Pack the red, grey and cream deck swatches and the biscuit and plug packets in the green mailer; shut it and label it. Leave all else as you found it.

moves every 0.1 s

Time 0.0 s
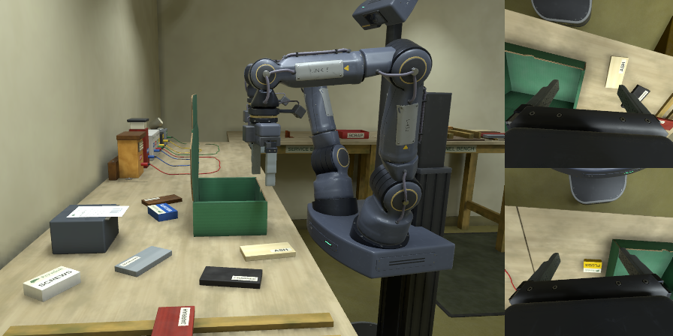C512 R503550557500600500524500403110e552485617 L505553467500600500524500403110e583487472

R501499500 L501499500
R501498500 L501498500
R501494501e500494500 L501494501e500494500
R501488501e500487500 L501488501e500487500
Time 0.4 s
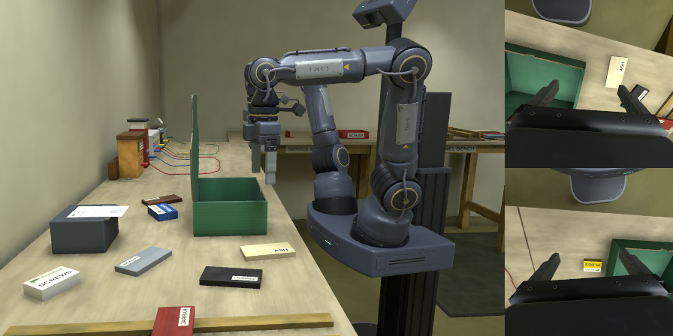C512 R503548557500600500524500403110e552484617 L505551467500600500524500403110e583486472

R501481501e500481500 L501481501e500481500
R501477500e500480500 L501477500e500480500
R501472500e500479500 L501472500e500479500
R501475500e500479500 L501474501e500479500
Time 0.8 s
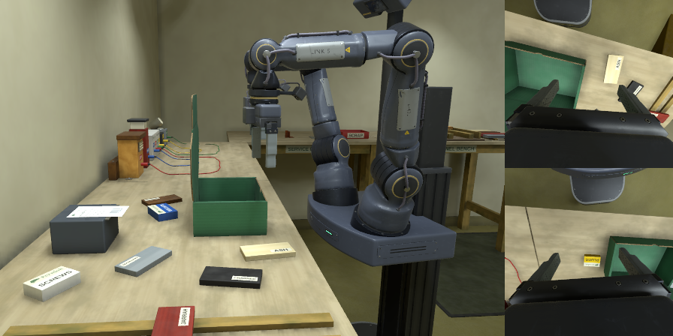C512 R503538557500600500524500403110e552476617 L505541467500600500524500403110e583478472

R501478501e500479500 L501477501e499479500
R501480501e500479500 L501479501e499479500
R501478501e500479500 L501478500e499479500
R501479500e499479500 L501479500e499479500
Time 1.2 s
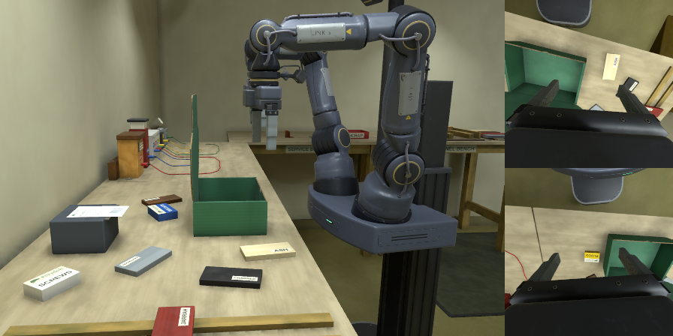C512 R503529557500600500524500403110e552467617 L505532467500600500524500403110e583469472

R501479500e499479500 L501479500e499479500
R500478501e500478499 L501478501e499479500
R501478501e500478499 L501478501e499478500
R501479500e500479500 L501479501e499479500
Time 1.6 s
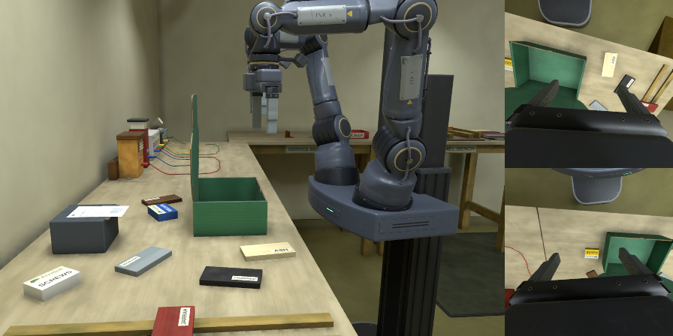C512 R503520557500600500524500403110e552458617 L505523467500600500524500403110e583460472

R501479500e499479500 L501479500e499479500
R501478500e499479500 L501478500e499479500
R501478501e500478500 L501478500e500478500
R501479501e500478500 L501478501e500479500
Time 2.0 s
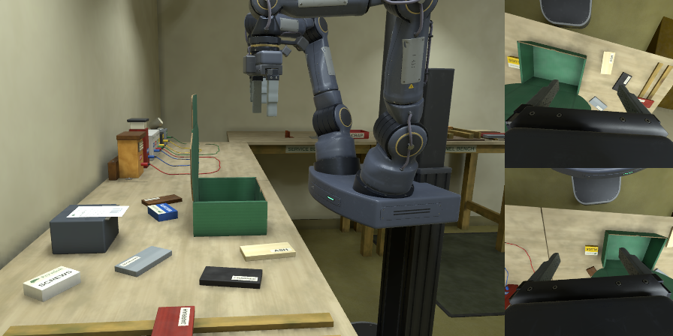C512 R503511557500600500524500403110e552449617 L505514467500600500524500403110e583451472

R501479501e500479500 L501478501e499479500
R501480501e500479500 L501480501e499479500
R501484501e499479500 L501484501e499479500
R501489500e499484500 L501490500e499485500
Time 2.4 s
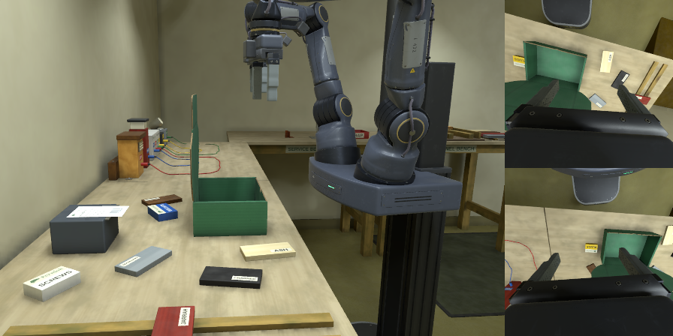C512 R503505557500600500524500403110e552440617 L505508468500600500524500403110e583442472

L501495500
hold
hold
hold
hold
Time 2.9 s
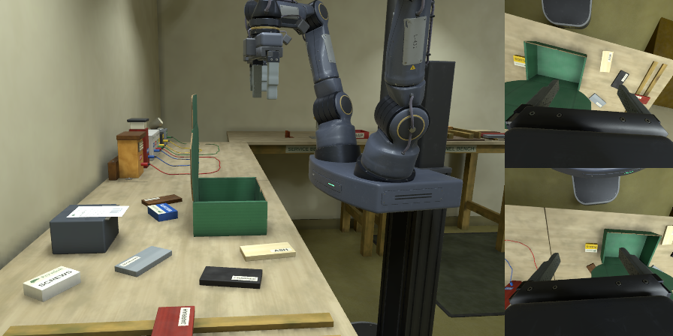C512 R503503557500600500524500403110e552438617 L505507467500600500524500403110e583441472

B499501502
B490504513
B477509529
B466513541
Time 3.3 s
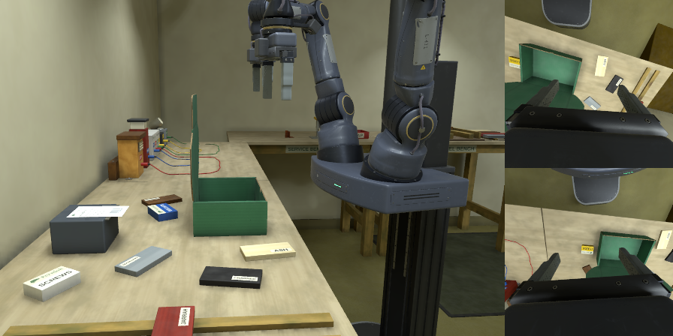C512 R508504551501600500529500404110e554438615 L515507462501600500529500404110e590441471

B467513540
B478509528
B497502512
B515496508
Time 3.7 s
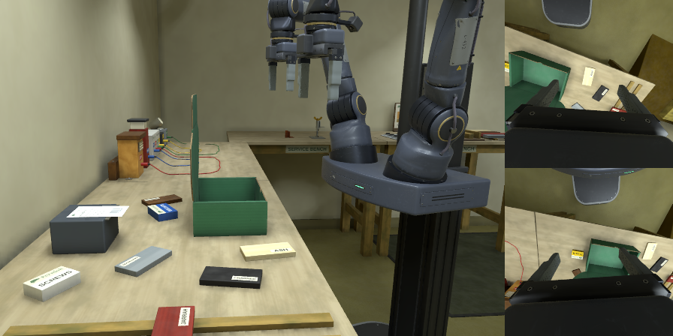C512 R518503543500600500536500407110e559438610 L531506455499600500536500407110e607441469

B532492513
B544489520
B553487524
R500500500 B555487525
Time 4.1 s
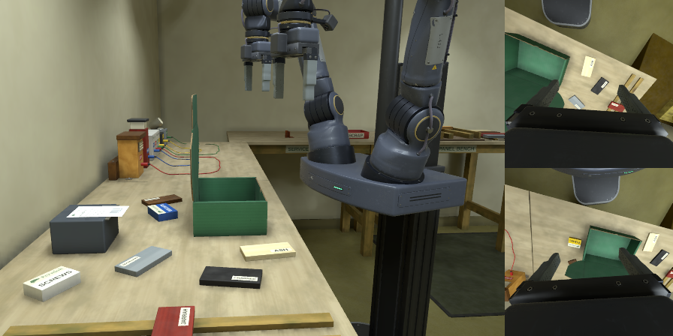C512 R498503535500600500541500409110e539438605 L516507448500600500541500409110e594441467

B552488524
B543490519
B531492514
B514496506
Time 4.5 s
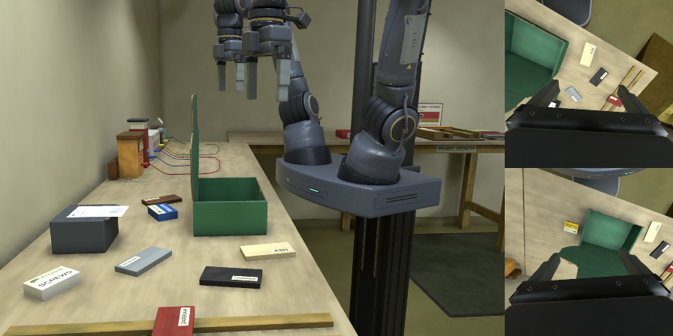C512 R482504527501600500546500411110e518438598 L504507441500600500546500411110e581441464

hold
hold
hold
hold
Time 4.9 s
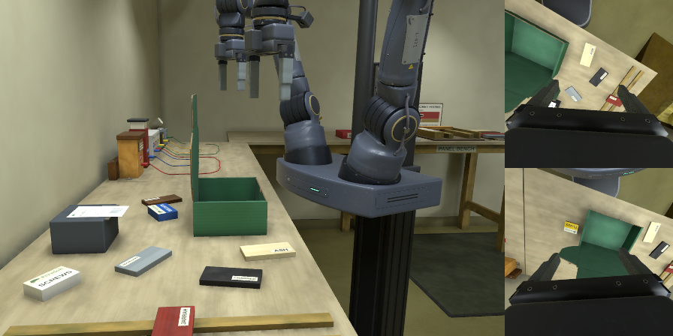C512 R484503528500600500546500411110e517438598 L506506441500600500546500411110e580441464

hold
hold
hold
hold
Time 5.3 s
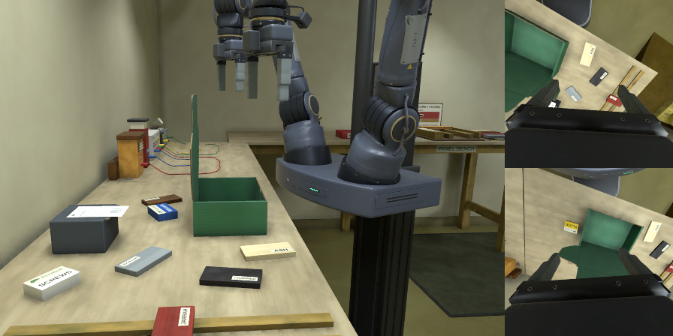C512 R483503528500600500546500411110e517438598 L505507441500600500546500411110e580441463

hold
hold
L501511501500501500475
L502525502500503500500
L502536502500504500500
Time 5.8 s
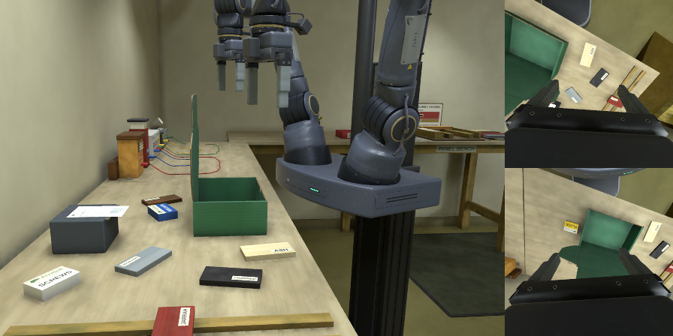C512 R483503528500600500546500411110e517438598 L505511441500600500544500410110e579441463

L502543503500505500500
L502547503500505500500
L503550503500505500500
L503550503500505501500
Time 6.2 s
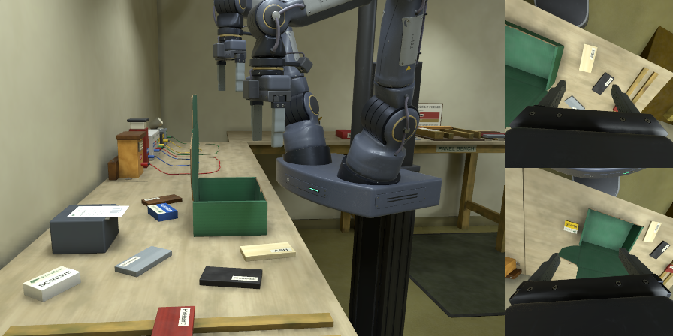C512 R483503527500600500546500411110e517438598 L505528442501600500539500408085e575442461

L502549504500505501500
L502550504499505500500
L502549503499506500500
L502549503500506500500
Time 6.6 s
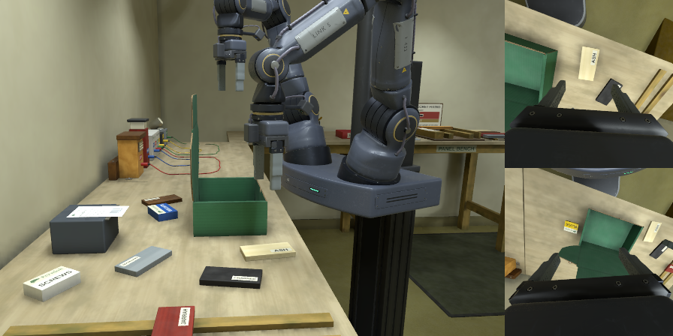C512 R483503527500600500546500411110e517438598 L506549443501600500532500405085e567446457

L502546503500505501500
L502538503500504501500
L502530502500503500500
L501517501
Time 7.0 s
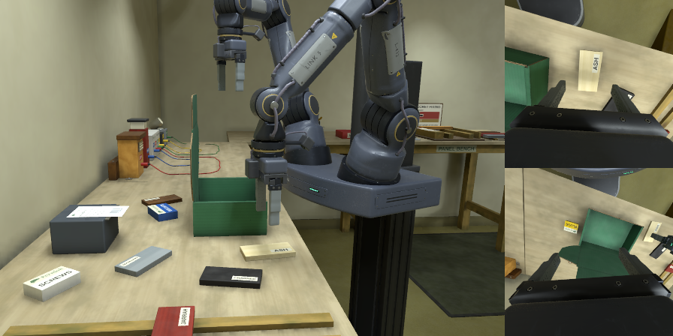C512 R483503527500600500546500411110e517438598 L507569444500600500525500403085e557451453

hold
hold
hold
hold
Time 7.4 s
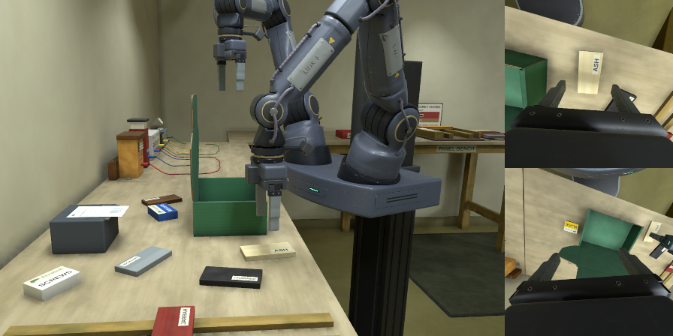C512 R483503528500600500546500411110e517438598 L507571444500600500524500403085e556452452

hold
L501498501
hold
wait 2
L502513501
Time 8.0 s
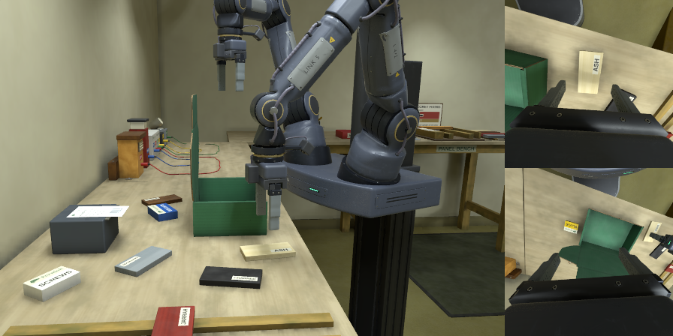C512 R483503527500600500546500411110e517438598 L507570444500600500524500403085e557452453

L502527500
L502534500
L502533500
L502524501
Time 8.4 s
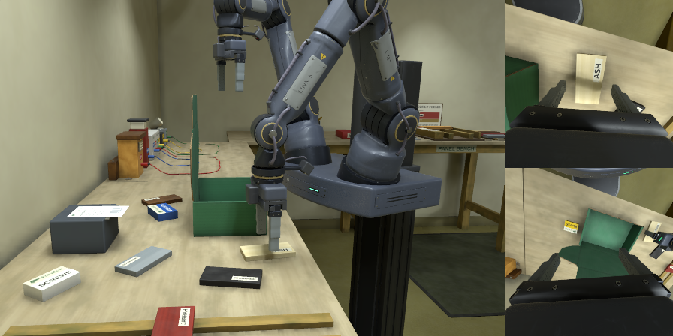C512 R483503527500600500546500411110e517438598 L507583444501600500524500403085e548458450

L501515501500500501464
L501508500
L501505500
hold
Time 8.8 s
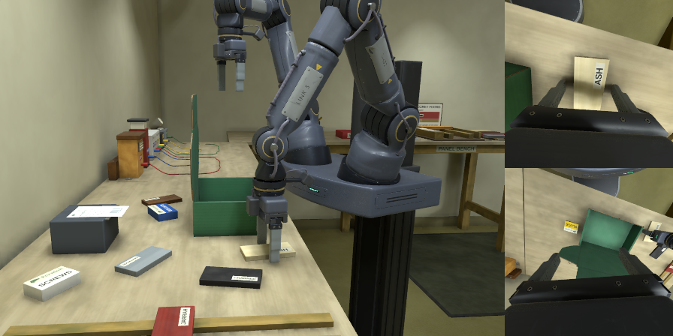C512 R483503527500600500546500411110e517438598 L507588444500600500524500403085e545460449

hold
hold
hold
hold
hold
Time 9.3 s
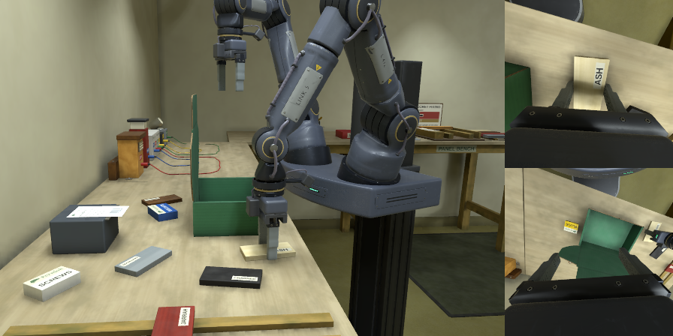C512 R483503527500600500546500411110e517438598 L507588444500600500524500403055e545460449

R495499505499495500475 L501486501500501500492
R488498510499490500500 L500472502
R481496516498486499500 L497461508500501500500
R476495519498483499500 L493457515500502500500
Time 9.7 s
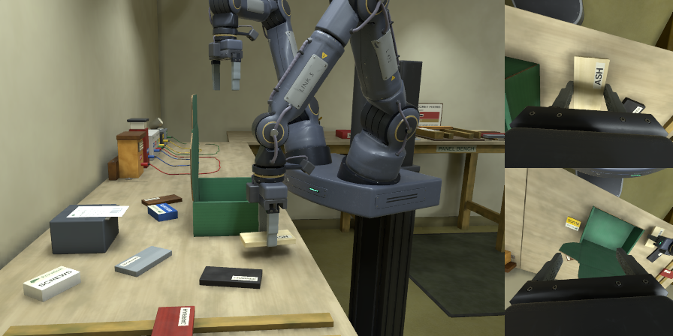C512 R478503531501600499556498417093e517439599 L507578445500600500523500403054e551455451

R471494520498481499500 L489457524500503500500
R469495520497480499500 L486460531500503500500
R467497518497480500500 L483465537500503500500
R466500516497480500500 L481470541500504500500
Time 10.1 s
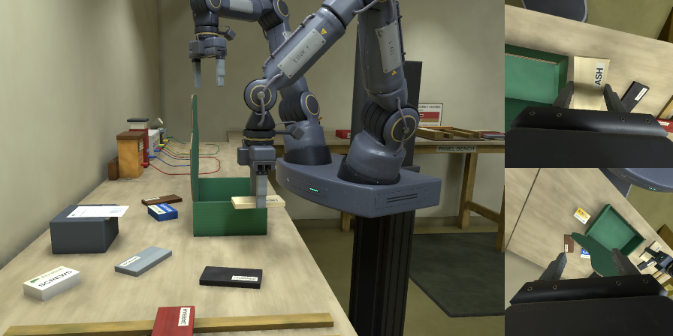C512 R465501539503600495577494436085e515439600 L501562457500600500519500402054e557448458

R465504513497480500500 L479479545500504500500
R465507510497480500500 L478487547500504500500
R467512504497480500500 L479498545500504500500
R469518500496480500500 L480505543500504500500
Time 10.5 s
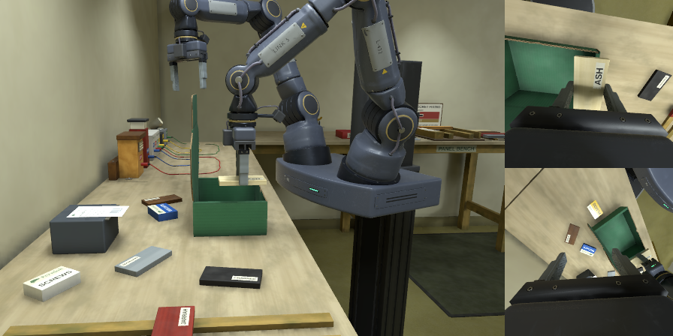C512 R452503542506600493590492458085e508441596 L493556473500600500514500401054e551447465

R471525495496480501500 L483510538500504500500
R474529491496481501500 L486510529500503501500
R478534485496481501500 L493506516
R482538481496481501500 L498501506
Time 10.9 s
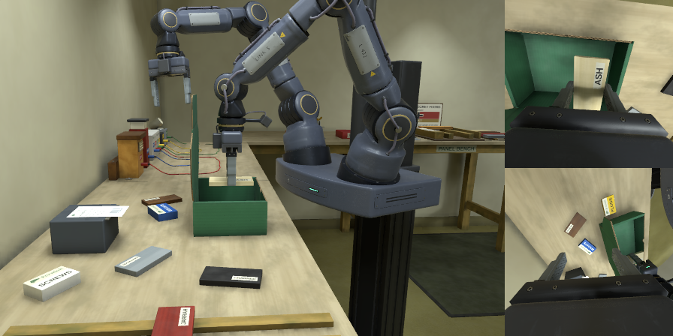C512 R439516539509599488599490489085e497446591 L485560488500600499509499400054e543450471

R486542477496480502500 L501499500501500500500
R489545475495481502500
R493549473495481502500
R496550473495482502500
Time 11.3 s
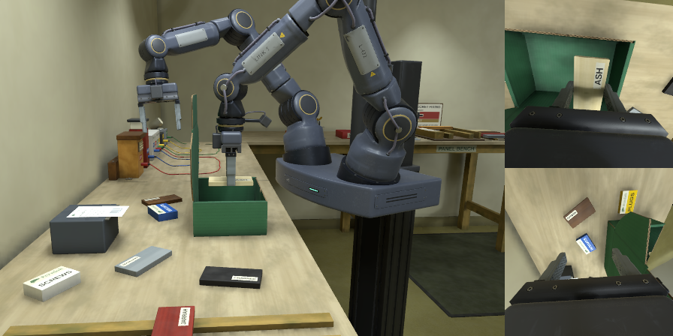C512 R433535529511598485598492517085e485454585 L485560488500600500509500400054e543450470

R499550471495482502500
R500549471495483502500
R503548470495484502500
R504546472496485502500
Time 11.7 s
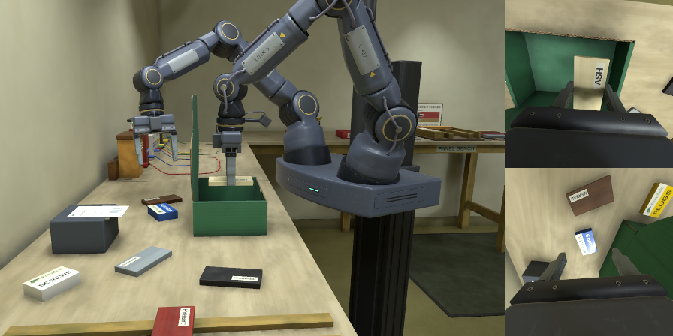C512 R433556516513597481591496542085e475464578 L485560488500600500509500400054e543450470

R505539476496487502500
R505531481497490502500
R503518490498494502500
hold
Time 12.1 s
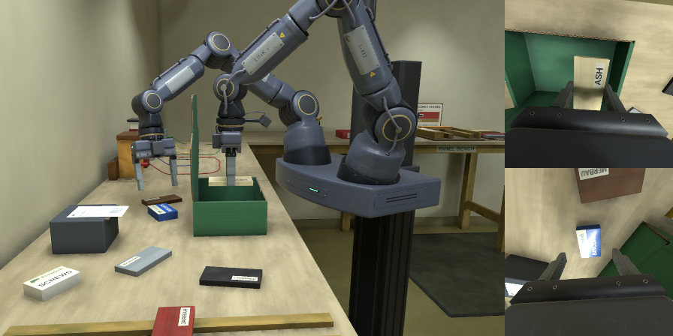C512 R435570508514597479583500555085e469472572 L485560488500600500509500400054e543450470

R501499500
hold
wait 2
R502498501
L502500500
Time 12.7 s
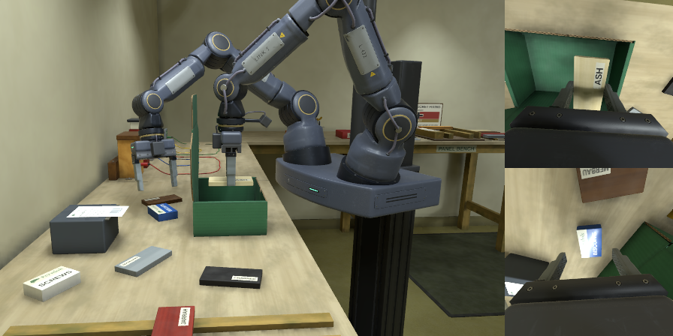C512 R435570508514597479583500555085e470472573 L485560488500600500509500400054e543450470

hold
hold
hold
L500513500
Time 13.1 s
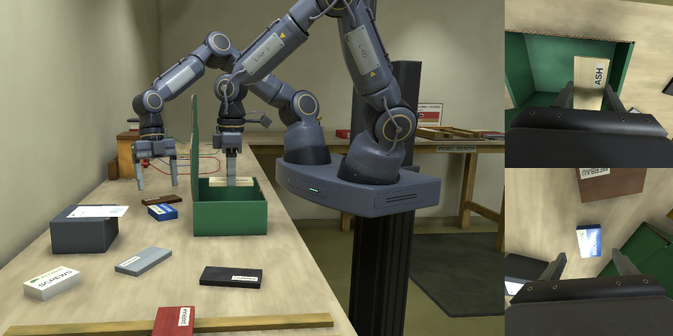C512 R435570508514597479583500555085e470472573 L485560488500600500509500400054e543450470

R502501499 L500527500
R504513497 L500539499
R506526495 L500542500
R507533493 L501539500
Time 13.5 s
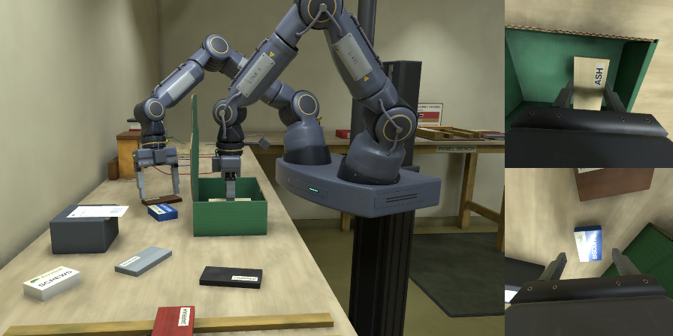C512 R436577507514597479583500555085e468474571 L485577488500600500509500400054e534456471

R507531493 L502534500
R505523495500500500500 L501523500
R504515497500500500467 L502516501499500500517
R502508499 L501508501
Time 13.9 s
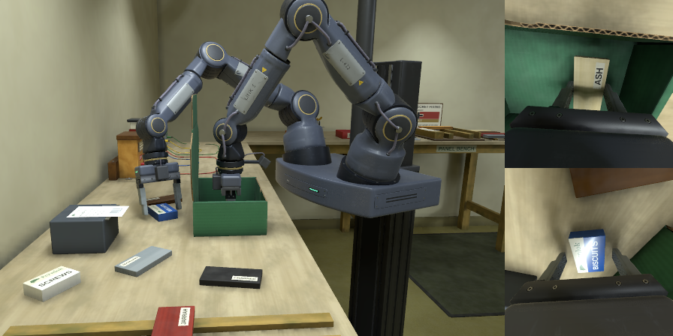C512 R438586505514597479584500555085e466480567 L485586488500600499509499400054e527462473

R502503500 L501502501500500500500
R501501500
hold
L501500500
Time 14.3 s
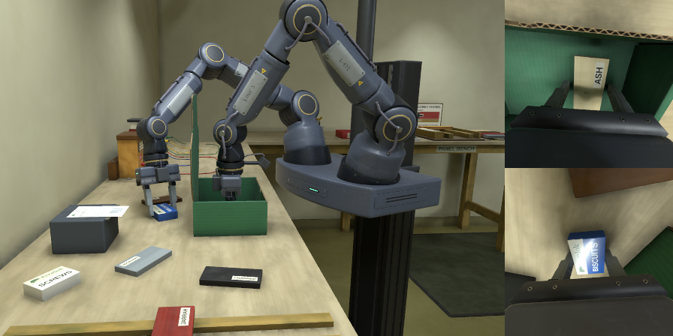C512 R438587505514597479584500555054e465481567 L485587488500600500509500400071e526462473

hold
hold
hold
R501486500 L501486500e507495494
R501471501500501499500 L501472500500499500500
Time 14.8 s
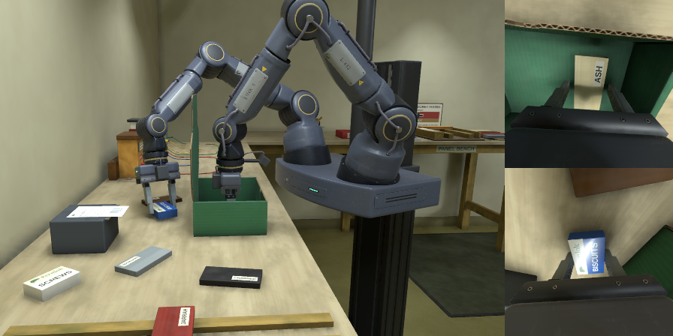C512 R438585505514597479584500555054e466480567 L485585488500600500509500400071e527462472

R501457503500502497500 L502459497500495501500
R500452506501504496500 L504454494501492502514
R498448511501504496500 L505451488501489503500
R497447515500504496500 L507450482501488503500
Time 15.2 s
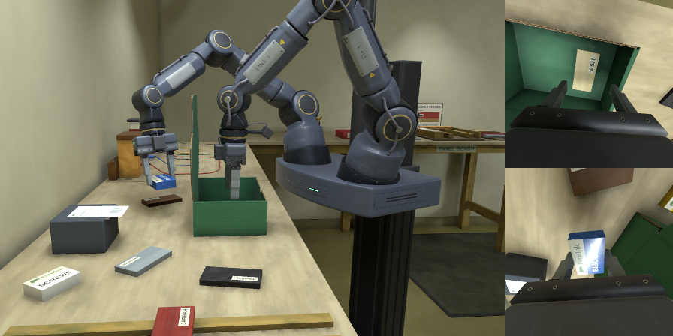C512 R437563508518596479586495551054e470471573 L486564484497600500521501402085e541452470

R496449520500504496500 L508453477501488502500
R496450525500505497500 L508453472501488501500
R498453528501505498500 L507457468501489501500
R500454531501505499500 L505459465502489501500
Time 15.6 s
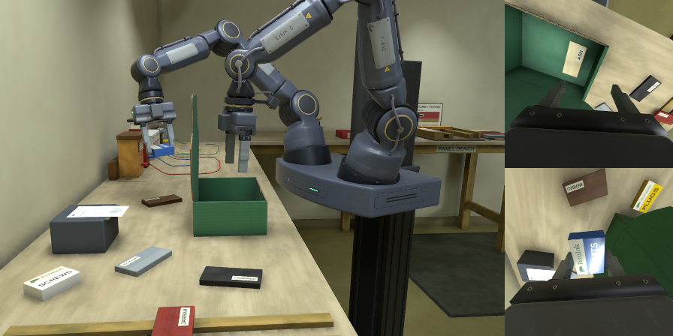C512 R435543519520596478589491544054e476462581 L489545472494600502537504407085e557444466

R502456533500504500500 L502462462502489500500
R505458536500504500500 L498463460502489499500
R510462538501505501500 L494468459502488498500
R514465540501506501500 L489473457502488498500
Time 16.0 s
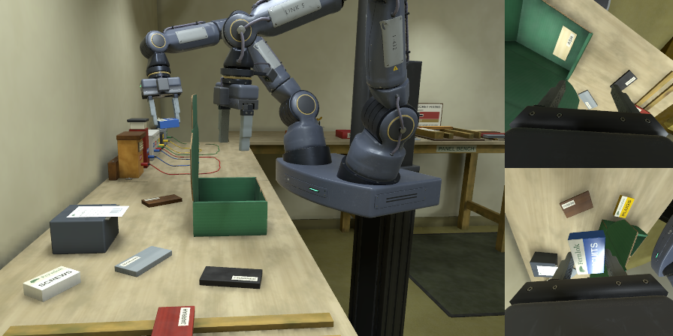C512 R438526534517596477592493538054e487453592 L488531455495600504553506415085e564443463

R520470540500506502500 L483481456502487498500
R526474540500506502500 L476488456501486497500
R534481536500506503500 L469499460501486497500
R541489532500506503500 L464510465501486497500
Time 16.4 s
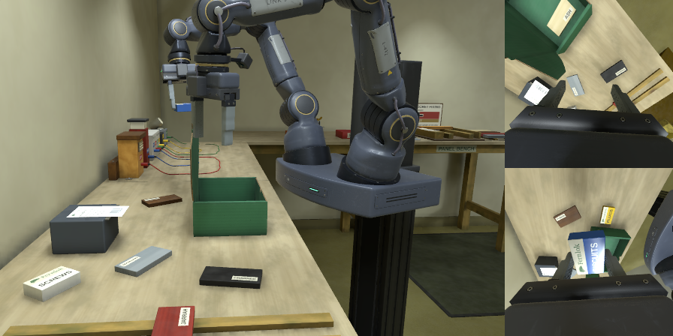C512 R447517548512596476595496530054e505444603 L478527439498600506567506426085e553450459

R546500522500506503500 L462521474500486497500
R550509512500506503500 L461529480499487498500
R549519500501506503500 L462536487499488499500
R545526489501506502500 L465541491498488499500
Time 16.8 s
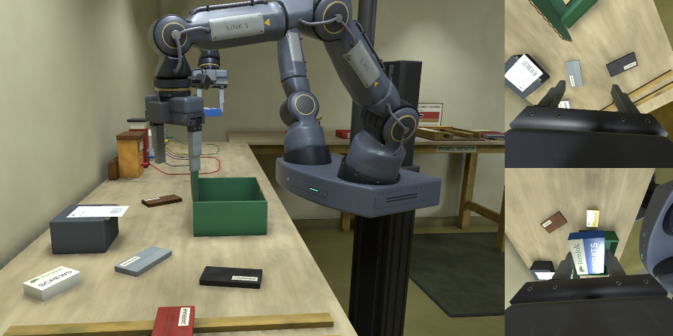C512 R469522553504597475598501521054e525439610 L461540430501600506581503441085e534464456

R537531479500505501500 L469544496498489500500
R530534472500504501500 L471545500497491500500
R524535467500503500500 L474546502497491501500
R519536463500503500500 L477545504497492501500
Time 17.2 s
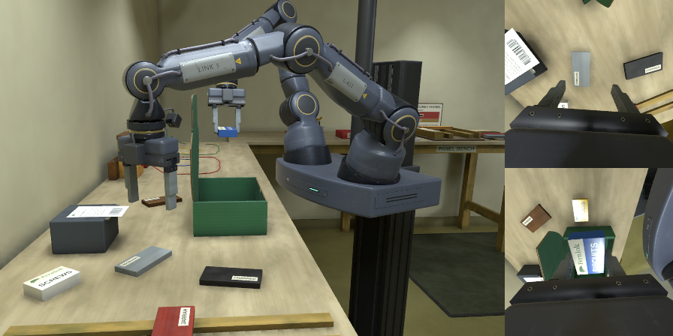C512 R479535543502597475599502515054e523440609 L450557429502600503588500452085e520481456

R513535461500503499500 L483538503497493501500
R509535459500503499500 L487531504497495501500
R504533459 L493516502
R502531461500502500500 L498505502500499501500
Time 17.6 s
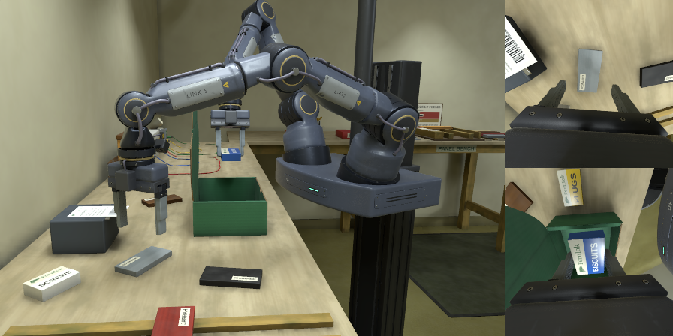C512 R483552524502597476599500512054e504443597 L444570430501600500591499458085e515490458

R500526466500502499500
R498520473
R498512485499501500500
hold
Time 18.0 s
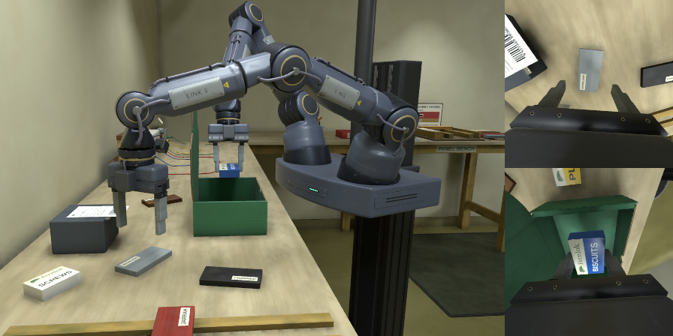C512 R483559515503597475600499510054e494447584 L444570430500600500591500459085e515490458

L502499501
hold
hold
hold
R500513500
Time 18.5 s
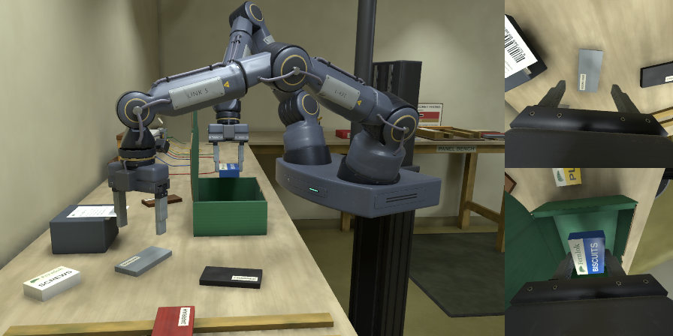C512 R483559515503597475600500510054e494447584 L444570430500600500591500459085e515490458

R500528500501500500500 L501501501
R501539500 L501513502
R501543500 L502527503499501500500
R502541501 L504535503
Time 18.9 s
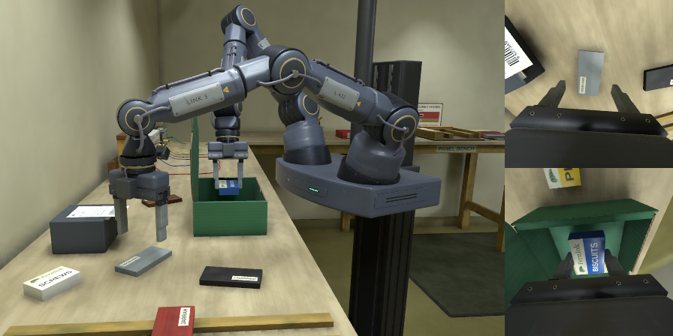C512 R482574515503597476600499510054e487453574 L444576431500600500591500458085e514492458

R501534501 L503532502
R501524501 L502524501
R501516500500501501517 L501515500500500500463
R501508500 L501508501
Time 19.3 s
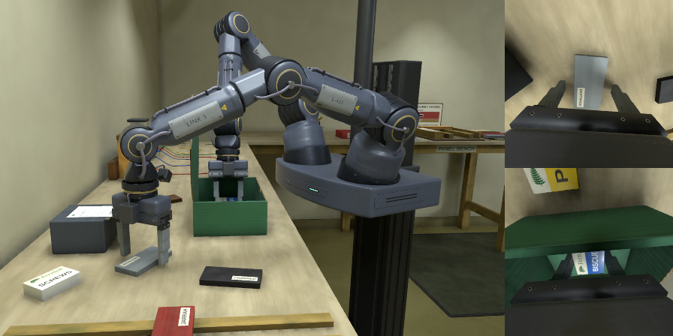C512 R482584515503597476600499509054e484458564 L445586431500600499591499458085e512497457

L501504501
hold
hold
hold
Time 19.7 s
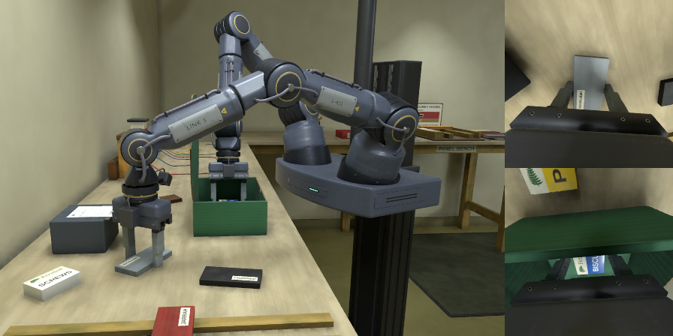C512 R482586515502597476600500509071e484458563 L445588431500600500591499458055e512498457

hold
hold
L501499500500500500492
hold
hold
L501499501
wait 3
L502499502
hold
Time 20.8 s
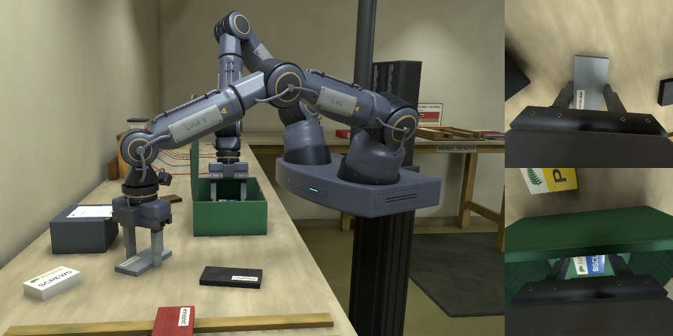C512 R482586515502597476600500509071e484458563 L445588431500600500591499458054e512498457

hold
hold
R501487501 L501484500
R501472501499500500500 L501469500501501500500
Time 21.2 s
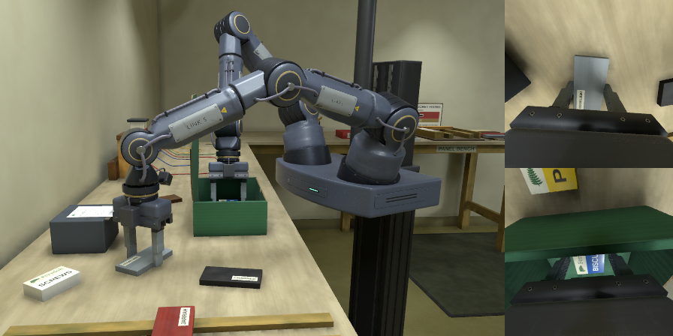C512 R482584515502597476600500509071e484457564 L445587431501600500591499458054e513497457

R503459506496499500500 L502453501501503500500
R505455513493498500509 L503447502502504500500
R507457525492498499500 L504442502502505500500
R509464535493499498500 L505442502502506500500
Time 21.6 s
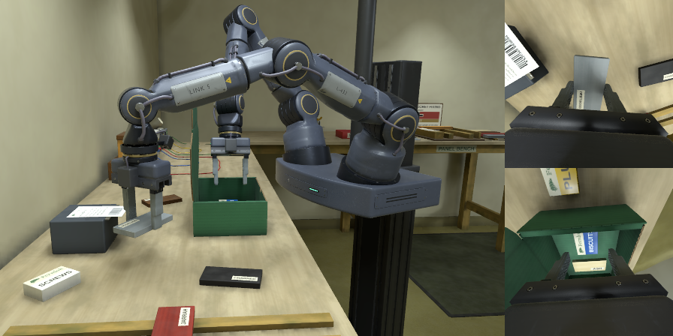C512 R484569518503595470599501510071e491449587 L445568431500600502589500454054e516486458

R508476545495500498500 L508441503502507500500
R505487550496500499500 L510442503502507500500
R499500552497501499500 L513442503502508500500
R492511550497501499500 L517444505502509500500
